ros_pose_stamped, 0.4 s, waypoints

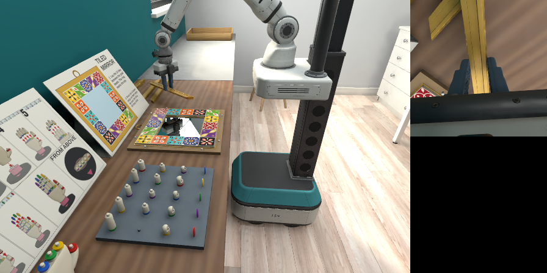R 582 105 71, 0 -1 -100, -62 -79 1, 24. Base. Camera 262 1230 502, 11 -84 -53, -99 -11 -3
pose: {position: {x: 0.5825, y: 0.1053, z: 0.0706}, orientation: {x: 0.946, y: -0.325, z: 0.001, w: 0.004}}
gripper: {position: 0.0243}
base: {forward: 0.0000, left: 0.0000, turn_left: 0.000}

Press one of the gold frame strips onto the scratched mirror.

pose: {position: {x: 0.4963, y: 0.1938, z: 0.0708}, orientation: {x: 0.994, y: -0.105, z: -0.004, w: 0.001}}
gripper: {position: 0.0139}
base: {forward: -0.0001, left: 0.0000, turn_left: 0.000}
